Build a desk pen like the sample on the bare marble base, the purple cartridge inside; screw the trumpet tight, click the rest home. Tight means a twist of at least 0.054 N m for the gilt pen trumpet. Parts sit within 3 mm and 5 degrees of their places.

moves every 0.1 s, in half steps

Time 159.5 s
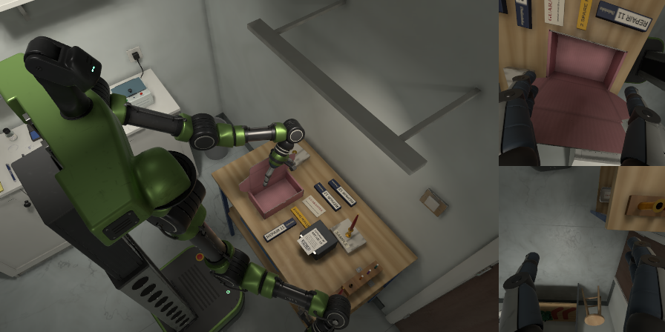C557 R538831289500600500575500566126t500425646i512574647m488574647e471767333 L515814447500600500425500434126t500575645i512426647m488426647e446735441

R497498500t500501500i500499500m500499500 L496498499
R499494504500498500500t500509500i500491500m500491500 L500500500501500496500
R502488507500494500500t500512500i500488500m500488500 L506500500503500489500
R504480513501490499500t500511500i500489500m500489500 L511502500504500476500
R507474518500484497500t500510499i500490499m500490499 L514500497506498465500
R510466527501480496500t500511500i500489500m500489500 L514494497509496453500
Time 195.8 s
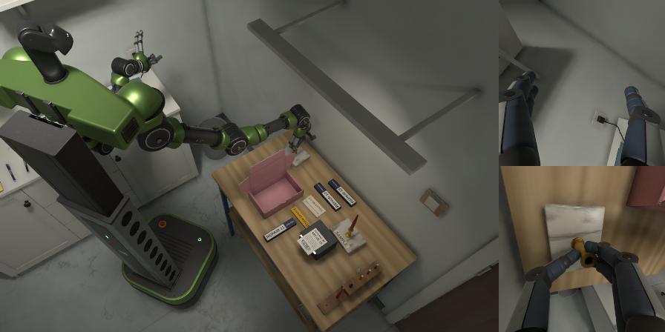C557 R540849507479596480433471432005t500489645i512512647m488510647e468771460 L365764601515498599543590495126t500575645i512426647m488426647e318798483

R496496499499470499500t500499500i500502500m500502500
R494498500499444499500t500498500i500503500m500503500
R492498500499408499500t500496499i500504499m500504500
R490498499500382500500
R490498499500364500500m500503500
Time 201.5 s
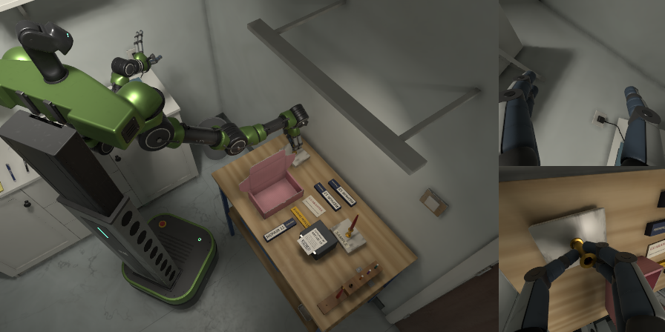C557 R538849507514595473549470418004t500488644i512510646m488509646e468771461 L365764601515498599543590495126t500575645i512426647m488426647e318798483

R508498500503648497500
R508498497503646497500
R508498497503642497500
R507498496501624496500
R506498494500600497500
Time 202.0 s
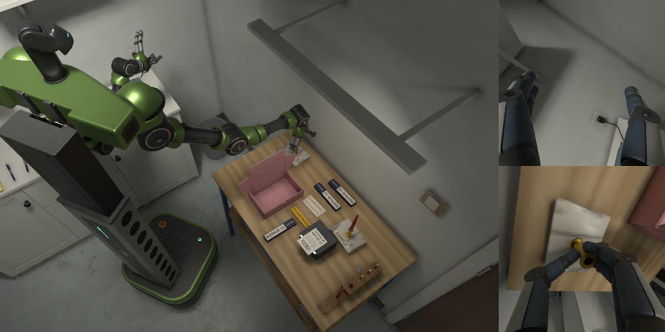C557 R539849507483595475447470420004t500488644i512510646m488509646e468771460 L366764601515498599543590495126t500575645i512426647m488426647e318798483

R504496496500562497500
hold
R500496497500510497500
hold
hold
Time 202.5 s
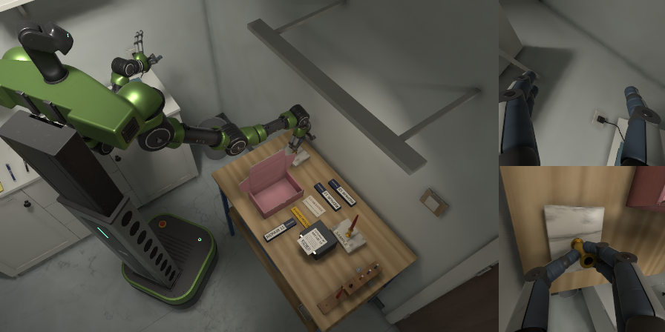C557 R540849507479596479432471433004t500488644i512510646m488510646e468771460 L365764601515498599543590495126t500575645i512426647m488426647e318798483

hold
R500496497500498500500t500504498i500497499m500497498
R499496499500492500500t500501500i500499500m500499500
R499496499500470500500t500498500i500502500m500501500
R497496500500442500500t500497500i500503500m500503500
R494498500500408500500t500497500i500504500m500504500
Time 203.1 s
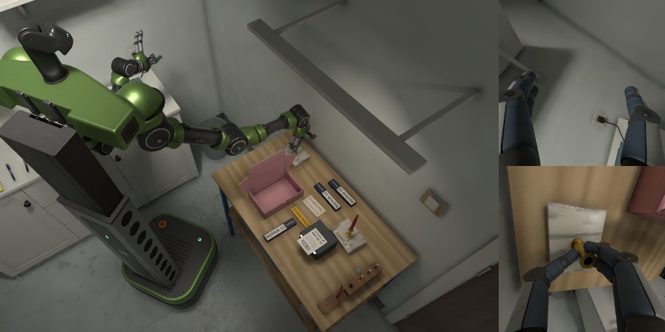C557 R540849507482596477442470424008t500486645i512512646m488511646e468771460 L365764601515498599543590495126t500575645i512426647m488426647e318798483

R493496502500380500500
R492498500501364499500t500498500i500502500m500502500
R490496502501356499500
R490498499503354500500
R489498497501354501500
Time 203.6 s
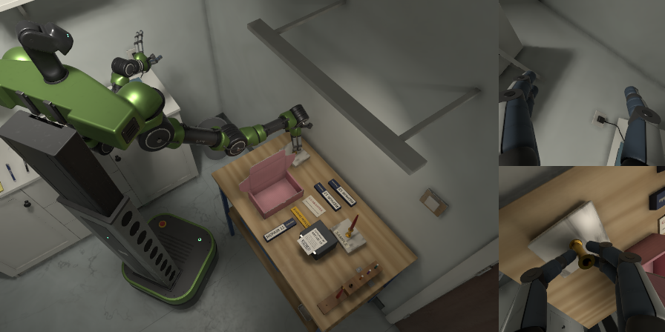C557 R539849507510595472529470409014t500483645i512514646m488514646e467772460 L366764601515498599543590495126t500575645i512426647m488426647e318798483

R491498494501356501500i500501500m500502500
R493498493500356500500i500502500
R494496492500356500500
R494496492500356500500
R496496490499356501500t500500501
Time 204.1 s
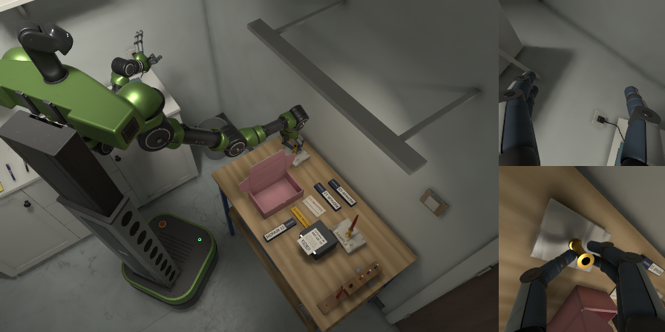C557 R539849506530595495593470481016t500483645i512516646m488516646e467773459 L365764601515498599543590495126t500575645i512426647m488426647e318798483

R497498492499354501500
R498498493499354501500
R500498494499354501500
R501496493500356500500
R503496494500356500500
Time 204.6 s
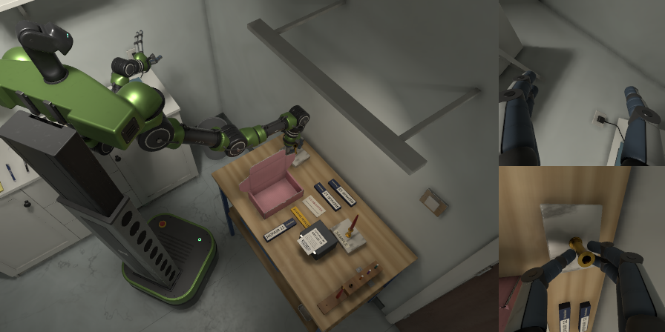C557 R539849505519595523562470573017t500483646i512516646m488516646e468772459 L365764601515498599543590495126t500575645i512426647m488426647e318798483

R503496494499356499500t500499500
R503498497499354499500
R504498499499354499500
R504498501499354499500
R504498501499354499500
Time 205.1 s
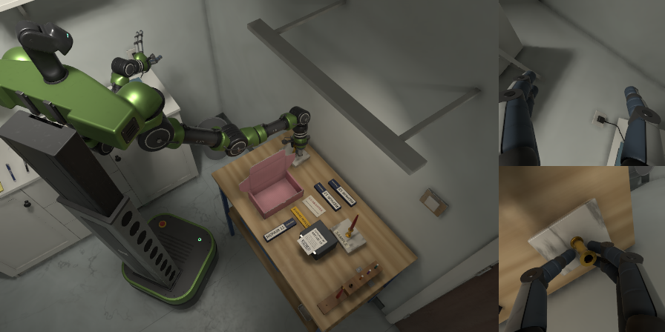C557 R540849505493595529476470592017t500482646i512516646m488516646e468771460 L365764601515498599543590495126t500575645i512426647m488426647e318798483

R503498503499358499500
R503496503499376499500
R501496501500402497500t500505500i500497500m500496500
R499496501500440497500i500496500
R499496499501470499500t500505500m500495500
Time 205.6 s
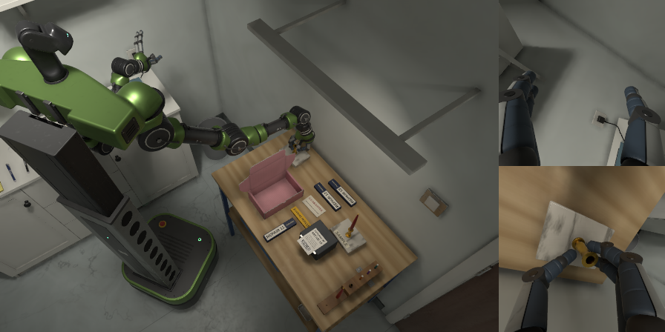C557 R541849505473596511411471535013t500485646i512516646m488514647e468771460 L365764601515498599543590495126t500575645i512426647m488426647e318798483

Rt500505500i500501500m500495500
R497498497500498500500t500505500m500495500
R497498497t500505500m500494500
Rt500501500m500493499
Rm500492499
Rt500504498i500498499m500495498
Rt500508497i500495499m500493497
Rt500512495i500492498m500490495
Rt500512495i500492498
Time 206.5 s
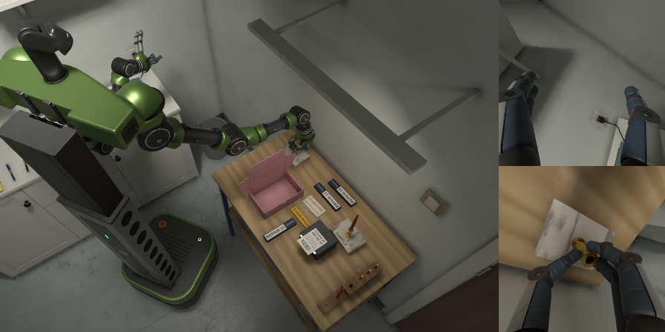C557 R541849506473596510410471531004t500491645i512514646m488510648e468771460 L365764601515498599543590495126t500575645i512426647m488426647e318798483

R497498497500504500500m500489495
R496498496500526500500
R494496494500554500500
R493498493500590500500
R490498493500618500500t500509496i500495498m500491496
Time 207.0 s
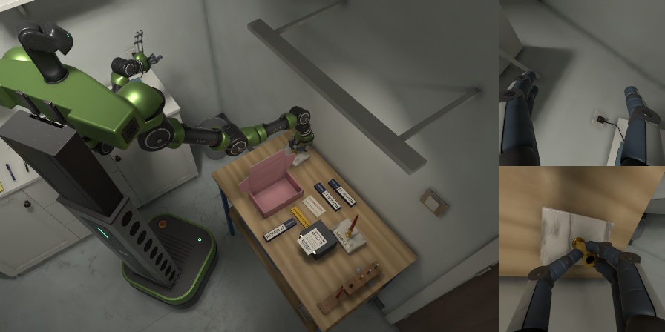C557 R540849505477596519426471560004t500491645i512514646m488510647e468771460 L366764601515498599543590495126t500575645i512426647m488426647e318798483

R489498495500634500500t500508497i500496498m500492497
R489498495500642500500
R489498497500642500500t500510496i500495498m500491496
R489498500500644500500t500511495i500494498
R490496504500644500500i500493498m500490496
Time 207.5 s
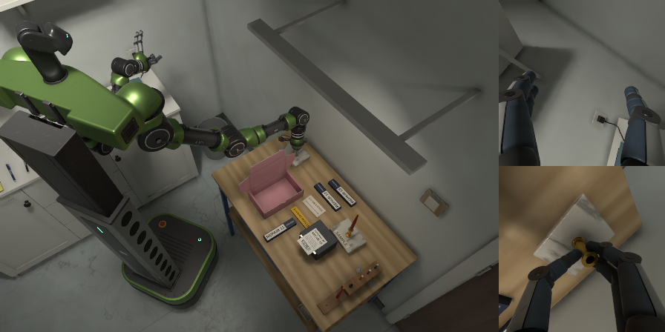C557 R539849504505596529514471595004t500491645i512514646m488510647e467773459 L365764601515498599543590495126t500575645i512426647m488426647e318798483

R492496506501644501500
R493496507501642501500
R494498509501642501500t500512495
R497498509501644501500
R499496510503644500500
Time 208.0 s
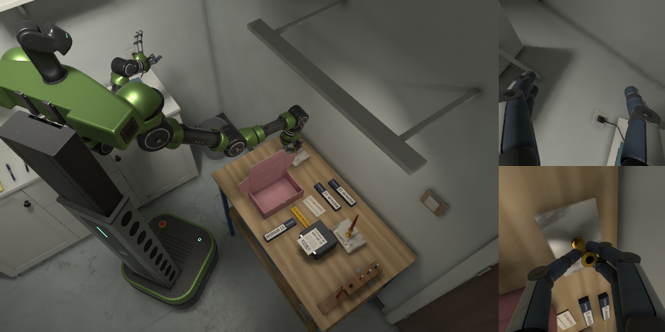C557 R538849505527596510589471535004t500490646i512514646m488509647e467773460 L365764601515498599543590495126t500575645i512426647m488426647e318798483

R502496510501644499500
R504498510501644499500
R506498508503644500500
R507500507504646499500
R509500506504646499500
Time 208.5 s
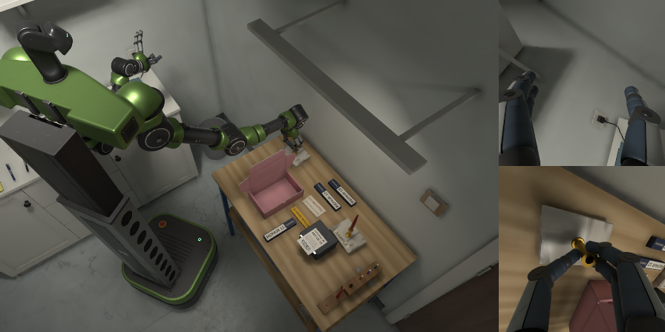C557 R538849507523595481575470441004t500490645i512513646m488509647e468772460 L365764601515498599543590495126t500575645i512426647m488426647e318798483

R510502504501646499500
R510502501501644499500
R510502498501640499500
R508502497503624497500
R507500496503600497500m500495498
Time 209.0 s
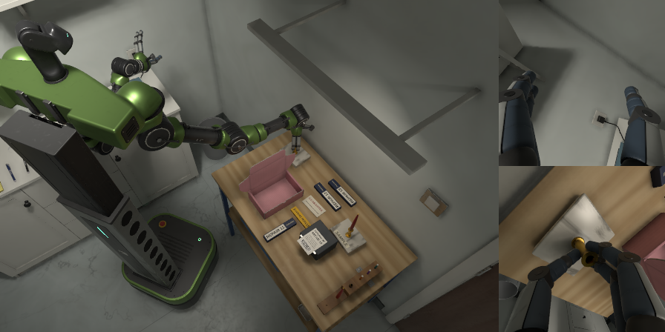C557 R539849508498595470499470405002t500491645i512514646m488507646e469770461 L365764601515498599543590495126t500575645i512426647m488426647e318798483

R506500494501562496500
R503500494500532497500
hold
hold
hold
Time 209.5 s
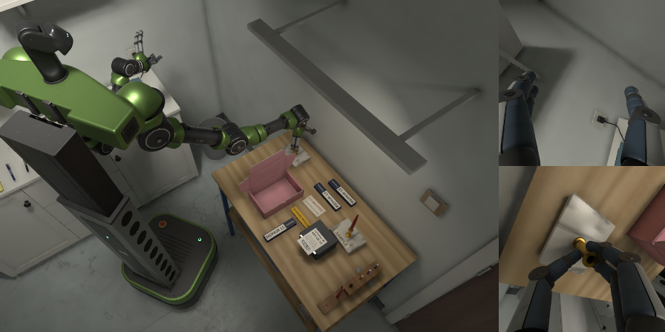C557 R540849507491596472472471409002t500492645i512514646m488508646e468771460 L365764601515498599543590495126t500575645i512426647m488426647e318798483

hold
R500502497500504500500
R500504497500512500500t500515493i500488495m500489495
R501504499500526500500t500516492i500486494m500488495
R503504497500538500500i500485494m500487494
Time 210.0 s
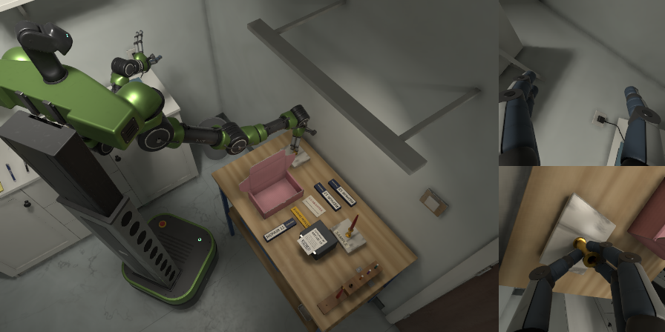C557 R540849507489596473464471411001t500493644i512514646m488508646e469770461 L365764601515498599543590495126t500575645i512426647m488426647e318798483

R503504497500546500500i500487495
R503504497501550499500
R503504497500552497500
R501504499499548499500
R501504499499534499500
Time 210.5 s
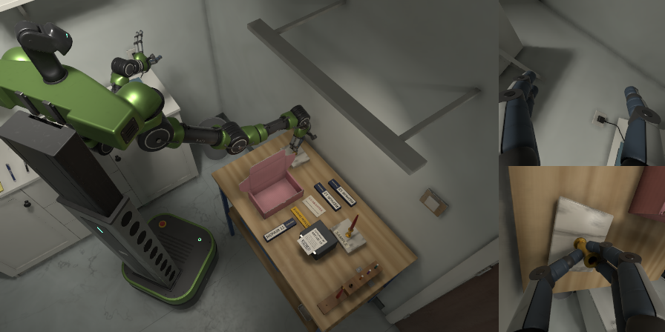C557 R541849507480596478436471429001t500494644i512515646m488509647e469770461 L365764601515498599543590495126t500575645i512426647m488426647e318798483

hold
Rt500514493m500484493
hold
hold
R499498499500500500500
hold
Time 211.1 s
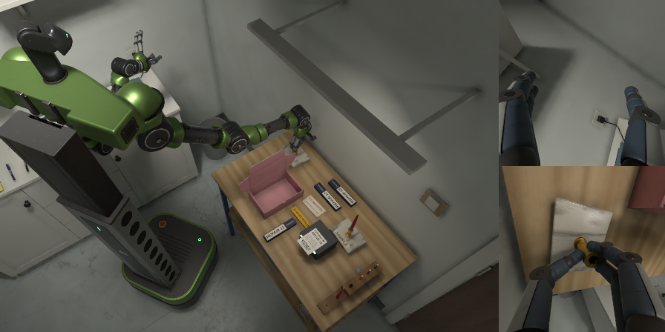C557 R541850507480596479433471432000t500494644i512516646m488508646e470770461 L365764601515498599543590495126t500575645i512426647m488426647e318798483

hold
Rt500513494i500485494m500486494
hold
R499498499
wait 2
Rt500509496i500489496m500490496
Rt500503499i500497499m500497499
Rt500499500i500501500m500501500
R499498499t500498500i500502500m500502500
Rt500497500i500503500m500502500
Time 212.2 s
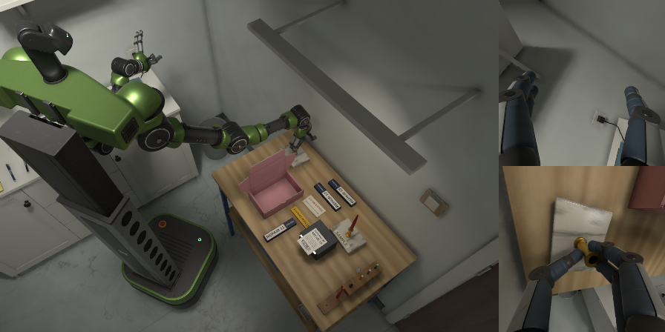C557 R541850507480596479433471432004t500493644i512517647m488510647e469770461 L365764601515498599543590495126t500575645i512426647m488426647e318798483

Rt500494500i500504500m500504499
Rt500483500i500513499m500514499
Rt500485501i500514499m500516499
Ri500509500m500516500
Ri500500501m500506500
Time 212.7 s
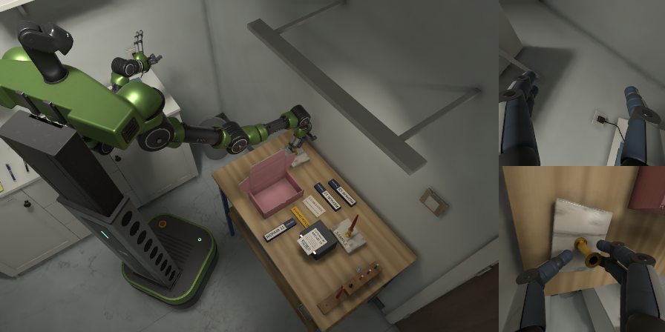C557 R541850507479596479433471432034t500477645i512531646m488525646e469770461 L365764601515498599543590495126t500575645i512426647m488426647e318798483

R496494499i500494500m500500501
R496478499t500499500i500493500m500497500
R496458499
R496436499500498497500m500498500
R490422499499492496500t500504500i500496500m500496500
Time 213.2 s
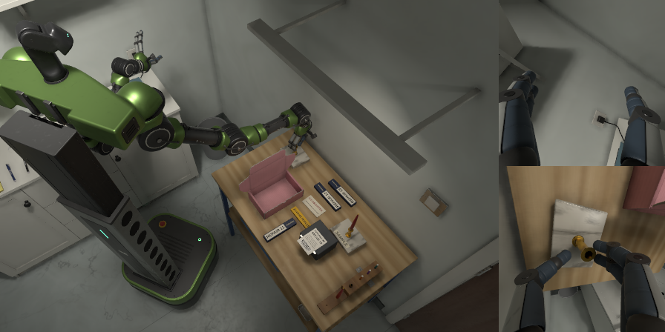C557 R541844507480596479433471432032t500475645i512524647m488525646e468772460 L366764601515498599543590495126t500575645i512426647m488426647e318798483

R474416498493478487500i500495500m500496500
R459416494487464479500i500495500m500496500
R443418493484450468500t500504500i500495500m500496500
R433420491484442462500i500496500m500496500
R428420489485434458500t500501500i500499500m500500501
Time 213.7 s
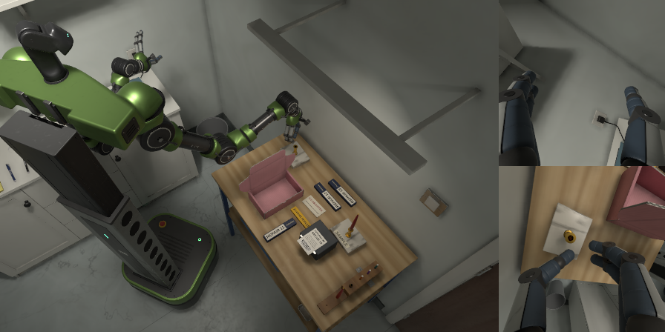C557 R533827506503595470448476418021t500481645i512518647m488519646e454783456 L365764601515498599543590495126t500575645i512426647m488426647e318798483

R425422486488430452500t500505499i500496499m500496499
R422424483492428451500t500501500i500499500m500498500
R419426483498426448500t500505499i500496499m500495499
R420428482503424448500t500499500i500501500m500501500
R422430480509424448500t500499501m500500501
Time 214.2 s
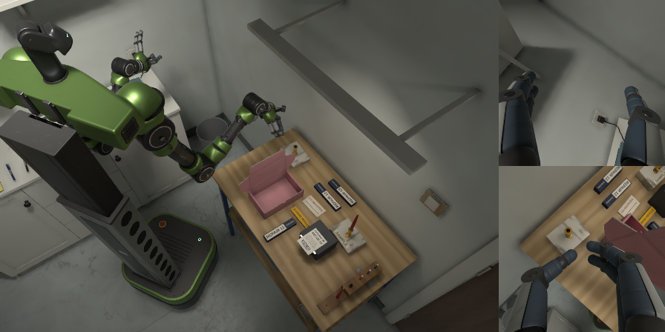C557 R520813503546586477484483403014t500484645i512515646m488516646e431796442 L365764601515498599543590495126t500575645i512426647m488426647e318798483

R422432480513424449500
R425434480519424449500
R426436479525424451500
R426436479530424454500
R429436479536424460500
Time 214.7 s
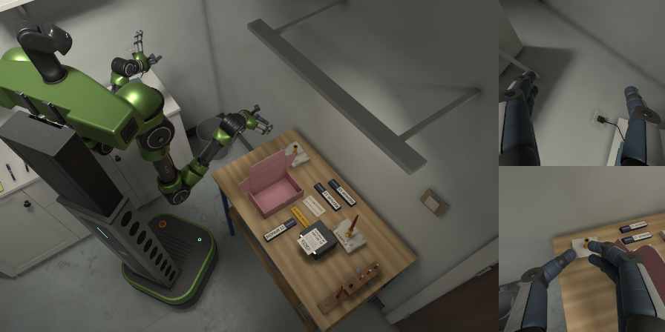C557 R503797500575560528540493408017t500482646i512517646m488517647e407800420 L365764601515498599543590495126t500575645i512426647m488426647e318798483

R430436480540424464500
R433436480545424468500
R433438480548424471500
R435438481552424475500
R435440481552424481500
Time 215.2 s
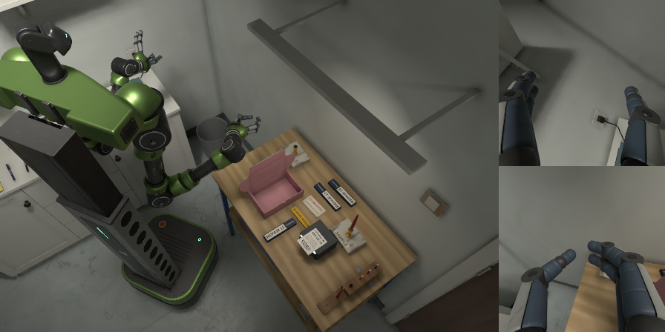C557 R488783497555526579582503443017t500482646i512517646m488517647e395798418 L365764601515498599543590495126t500575645i512426647m488426647e318798483

R437442481552426486500
R445446483549432492500
R456458485540444496500
R469470489528458500500
R481484493517476500500
